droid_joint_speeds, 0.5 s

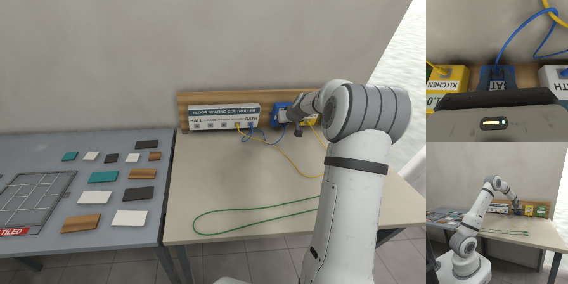R joints 0 35 86 22 23 -38, 793 26 63, 61 14 -78, -32 94 -8, 29. Torso joints 367. Base. Head 14 40. Camera 6 171 558, 74 19 -64, 24 -97 0

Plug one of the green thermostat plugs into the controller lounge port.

[-0.01, -0.31, 0.32, -0.53, -0.07, 0.78, 0.74, 0.000, 0.000, 0.000, 0.000, 0.00, 0.00]
